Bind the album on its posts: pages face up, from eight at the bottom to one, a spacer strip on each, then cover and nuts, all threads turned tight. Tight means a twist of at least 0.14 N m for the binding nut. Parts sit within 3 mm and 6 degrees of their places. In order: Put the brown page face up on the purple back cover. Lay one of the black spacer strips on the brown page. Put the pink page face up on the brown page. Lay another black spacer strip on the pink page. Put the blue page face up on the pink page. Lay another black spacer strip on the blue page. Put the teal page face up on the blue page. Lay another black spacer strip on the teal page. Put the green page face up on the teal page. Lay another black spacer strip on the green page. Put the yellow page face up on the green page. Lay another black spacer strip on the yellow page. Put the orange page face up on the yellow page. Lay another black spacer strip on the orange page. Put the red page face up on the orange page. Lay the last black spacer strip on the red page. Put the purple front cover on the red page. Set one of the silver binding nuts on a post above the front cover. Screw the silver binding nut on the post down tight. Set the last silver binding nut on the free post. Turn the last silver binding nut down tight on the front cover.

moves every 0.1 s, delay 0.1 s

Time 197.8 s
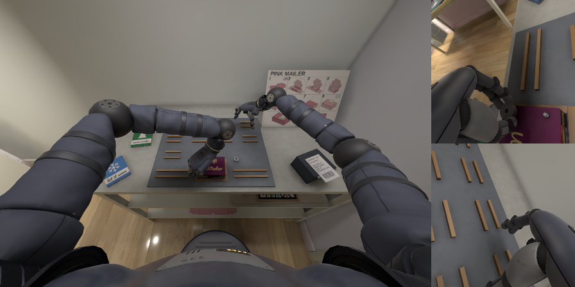C552 R540635387499600501429499571096t515491624i524602626m506602625r490540566l479539559e597586302 L486639320500600499585501553019t517470624i524437626m506437626r490457556l478458551e438566316 E500552

hold
Lt499494499i499504499m500503499
L501500500501498499500t500499500i500501500m500501500
L501500500501490499500t501501500i500498500m500499500
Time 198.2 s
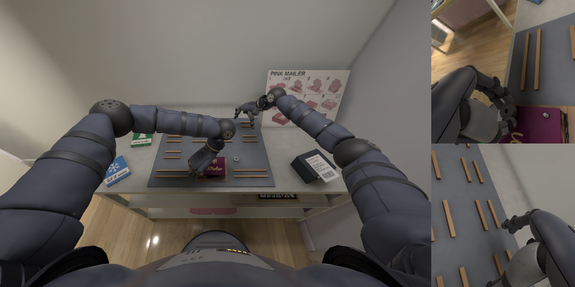C552 R540635387499600501429499571096t515491624i524602626m506602625r490540566l479539559e597586302 L486639320500600499584501554019t515471624i524437626m506437626r490457556l478458551e438566316 E500552

L501500499500479500500t501502500i500497500m500497500e494502499
L500501499500464500500t500504500i499496500m500497500
L499500501500453500500t500505500i499494500m500494500r500501501l500501501
L499500501500448500500t499503500r500503503e471508493
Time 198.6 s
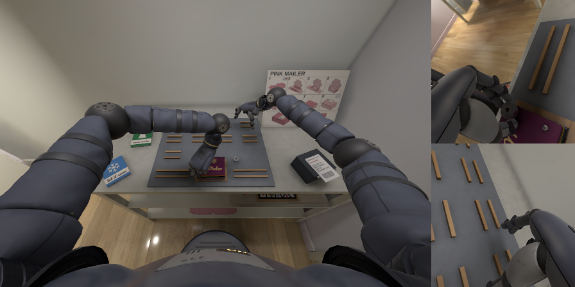C552 R540635387499600501429499571096t515491624i524602626m506602625r490540566l479539559e597586302 L486639320500600500557500582026t516474624i524433626m507434626r490457556l478458551e435568316 E500552

L499500500500447500500i500498499m500497499r500502506l501502505
L499500500500447500500l501501504e461505488
L499500499500447500500r500500503
L500500500501446500500r500500502l500501504e455502481
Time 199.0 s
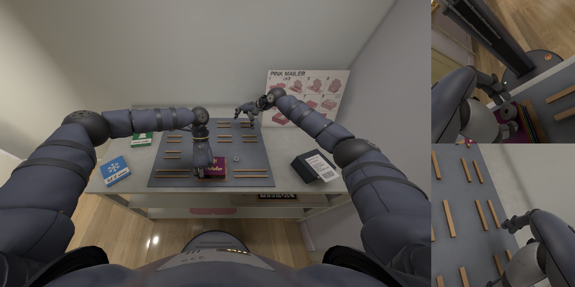C552 R540635387499600501429499571096t515491624i524602626m506602625r490540566l479539559e597586302 L486640320499600500482500598032t515476624i524430625m507430625r490460562l479460555e421571312 E500552

L499500500501446500500r500500502l500501504
L499500500500447499500r500500502l501501503e458497477
L500500499500448499500r500500502
L500499499501452499500r500500502l500500501
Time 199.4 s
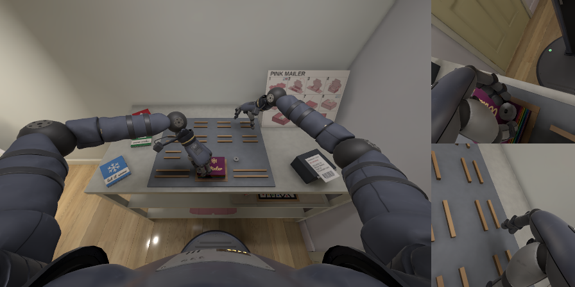C552 R540635387499600501429499571096t515491624i524602626m506602625r490540566l479539559e597586302 L486640321499600500417500556032t515476624i524430625m507430625r490460564l479461559e403571303 E500552

L500500499501456500500
L500500500501460500500
L500500499500463500500
L500499498500465499500e488513485
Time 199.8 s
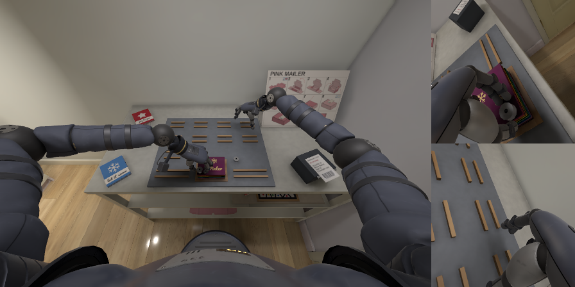C552 R540635387499600501429499571096t515491624i524602626m506602625r490540566l479539559e597586302 L486640321499600500400499495032t515476624i524430625m507430625r490460566l478461560e392568296 E500552

L501500498500464500500e490534481
L500501500500459500500e496549478
L499500502500454500500t500496500i500503500m500504500e504549482
L499499502501449500500t500495500i500504500
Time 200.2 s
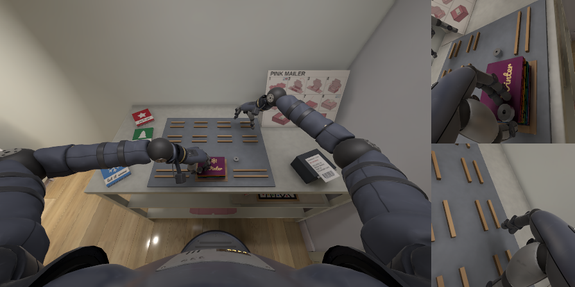C552 R540635387499600501429499571096t515491624i524602626m506602625r490540566l479539559e597586302 L486640320500600499418499443032t515476624i524430625m507430625r490460566l478461560e388579289 E500552

L500499502501446501500i500504500m500505500
L501500501501446501500t500496500i500504500m500505500
L501500500500447501500t500496500i500504500m500505500e545534513
L501500500500454500500t500501500i500504500
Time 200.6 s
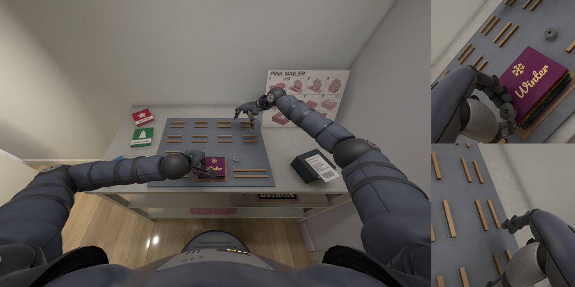C552 R540635387499600501429499571096t515491624i524602626m506602625r490540566l479539559e597586302 L486639320500600500482500402022t514472625i524435625m507436625r490460566l478461560e398597288 E500552

L501500500500464501500t501497499i499500500m500501499
L500501499500481502500t502492497i499501499m500502498r500500498l501499498
L500500499500498502500t502488497i499502499m499503498r500500497
L500500500500517501500t502490498m499505499l501499497
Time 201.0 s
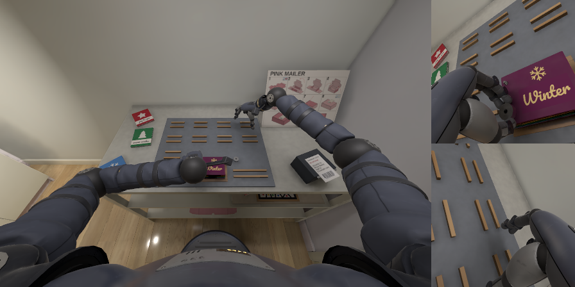C552 R540636387499600501429499571096t515491624i524602626m506602625r490540566l479539559e597586302 L486640320500600500524500403020t515471624i523436625m507436625r490460565l479461559e412606290 E500552

L500500501500534500500t501493499m500504499r500500497e467477497
L500500500500546500500t500495499r500500497l500500498
L500500500500552500500t499493498l500500498
L500501499499554500500t499491498i500503499r500500497l500500498e462463490
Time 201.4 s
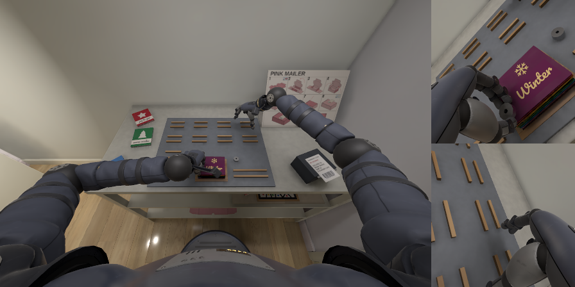C552 R540635387499600501429499571096t515491624i524602626m506602625r490540566l479539559e597586302 L486639320499600500472500404019t516471624i523436625m506437625r490460561l479460556e401598289 E500552

L500501499499553500500l500499498
L501501499499550499500m500504498r500499497l500499498e483457506
L501500499499546499500t499492498l500499498e494447518
L501500499499541499500r500499498l500499498e504447523
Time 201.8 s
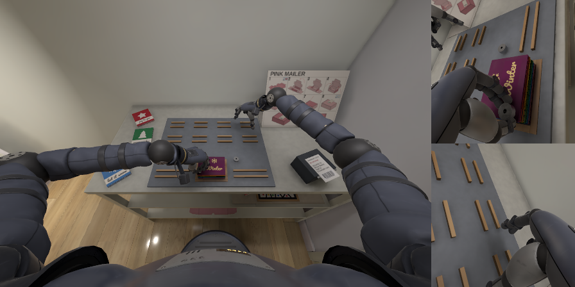C552 R540635387499600501429499571096t515491624i524602626m506602625r490540566l479539559e597586302 L486640320499600500413499450019t515470624i524437625m506436625r490459558l478459553e389582288 E500552

L501500500500537499500e511456522
L500500500500534499500
L500500500500535500500r499499499l500500499
L501500500499540500500
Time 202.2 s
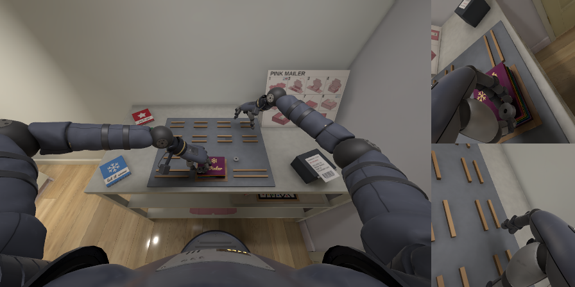C552 R540635387499600501429499571096t515491624i524602626m506602625r490540566l479539559e597586302 L485640321499600501400499501019t515470624i524437625m506436624r490459557l478458552e391564296 E500552

L501500499499544499500e522512515
L501500499499549499500
L501500499500552500500e536507522
L501500499500554500500
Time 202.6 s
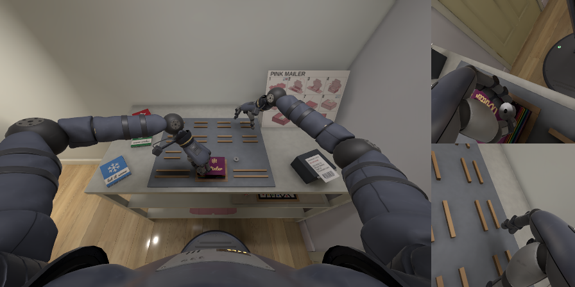C552 R540636387499600501429499571096t515491624i524602626m506602625r490540566l479539559e597586302 L486640320500600500422500563019t515470624i524437625m506436624r490458556l478458551e401568302 E500552

L502500499500555500500e545501522
L501500499500555501500
L501500498500554501500t498491497m500504499r500499500e545495517
L501500498500554501500
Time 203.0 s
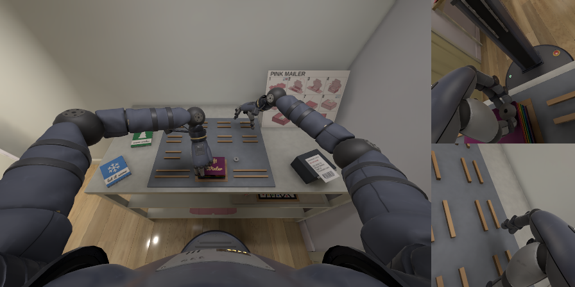C552 R540636387499600501429499571096t515491624i524602626m506602625r490540566l479539559e597586302 L486640320501600501491500600019t516471624i524437625m506437624r490458556l478458551e418569311 E500552

L501500499500554501500
L501500499500554501500e532492507
L501500499500551501500t497492498
L501500499501539501500
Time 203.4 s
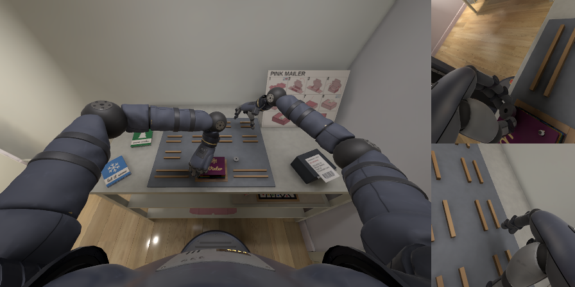C552 R540636387499600501429499571096t515491624i524602626m506602625r490540566l479539559e597586302 L486640320501600500564500577019t516470624i524436625m507437625r490457556l478458551e434567316 E500552

L501500499501525500500
L500500499500512500500
hold
hold
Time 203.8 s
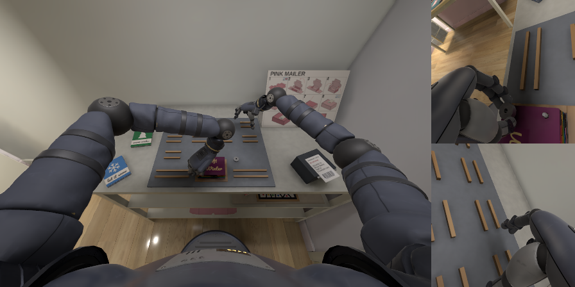C552 R540636387499600501429499571096t515491624i524602626m506602625r490540566l479539559e597586302 L486640320500600499584500554019t515470624i524436625m507436625r490457556l478458551e438565317 E500552

Lt498494499m500503499
L501500499501499500500t499498500i500501500m500501500
L501500499501490500500t500501500i500499500m500499500e499499500
L501500499500479500500t500502500i500498500m500498500
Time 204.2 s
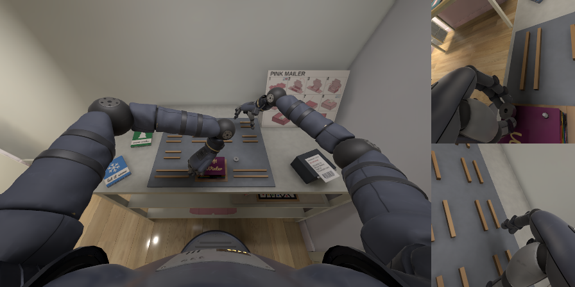C552 R540636387499600501429499571096t515491624i524602626m506602625r490540566l479539559e597586302 L486640320500600500583500556020t515471624i524436625m507436625r490457556l478458551e438565317 E500552

L500500499500465500500t500503500i500497500m500497500
L500500500500453500500t500503500i500497500m500497500e476509495
L499500501500448500500m500497500
L498500500500447500500t500502500m500497500r500502504l500500503e464505491
